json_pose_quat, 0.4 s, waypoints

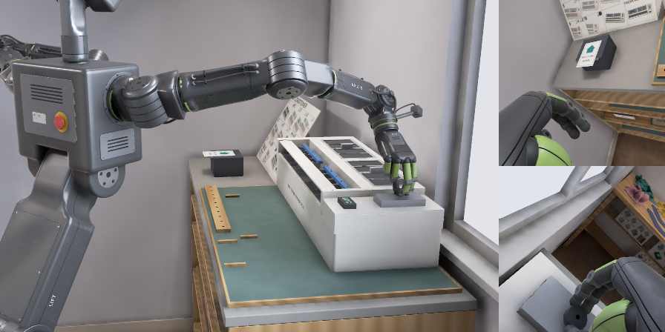R 419 -679 199, 0 0 -100, -58 -81 0, 19, tips 17 29 124, 24 64 125, 7 64 125, -10 43 56, -22 42 51. L 409 248 249, 1 1 -100, -100 1 -1, 47, tips 15 -16 125, 24 -78 126, 6 -78 126, -10 -40 66, -21 -39 59. Base. Camera -948 -1238 639, 78 57 -26, 59 -80 1
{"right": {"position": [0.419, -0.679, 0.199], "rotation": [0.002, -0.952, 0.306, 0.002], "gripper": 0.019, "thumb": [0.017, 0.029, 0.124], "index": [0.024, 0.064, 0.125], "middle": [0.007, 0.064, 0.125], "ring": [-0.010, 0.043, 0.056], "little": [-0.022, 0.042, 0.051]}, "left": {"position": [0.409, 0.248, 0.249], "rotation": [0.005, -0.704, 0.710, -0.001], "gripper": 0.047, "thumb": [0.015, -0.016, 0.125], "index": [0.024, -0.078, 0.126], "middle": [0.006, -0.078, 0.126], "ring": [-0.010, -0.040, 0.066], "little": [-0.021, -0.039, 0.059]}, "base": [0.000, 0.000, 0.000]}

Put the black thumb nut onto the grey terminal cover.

{"right": {"position": [0.420, -0.681, 0.200], "rotation": [0.000, -0.966, 0.260, 0.000], "gripper": 0.024, "thumb": [0.017, 0.026, 0.124], "index": [0.024, 0.067, 0.125], "middle": [0.008, 0.066, 0.125], "ring": [-0.010, 0.044, 0.055], "little": [-0.021, 0.041, 0.051]}, "left": {"position": [0.410, 0.249, 0.249], "rotation": [0.004, -0.704, 0.710, -0.001], "thumb": [0.015, -0.015, 0.125], "index": [0.024, -0.079, 0.126], "middle": [0.006, -0.079, 0.126], "ring": [-0.010, -0.041, 0.066]}}
